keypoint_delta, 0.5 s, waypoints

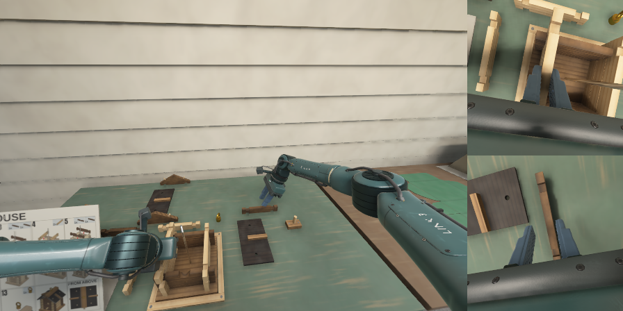R 135 523 511, -37 93 -4, -11 0 99, 32. L -208 482 270, -6 87 50, 99 0 11, 13. Base. Head -7 30. Camera 603, 0 49 87, 100 0 0

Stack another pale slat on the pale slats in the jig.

R500500500 L501509499486499500512499503 B500500500
